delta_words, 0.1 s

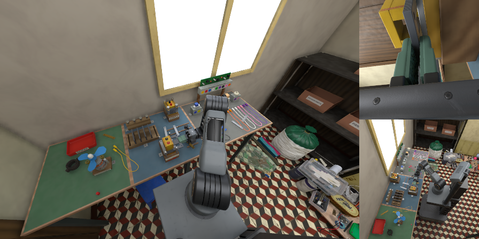R 3 676 419, -91 0 -42, -1 100 0, 7. Base. Camera 763, 0 75 67, 100 0 0

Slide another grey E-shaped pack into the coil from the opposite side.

R left 15 near 6 tipaway 0 close 3 B500500500
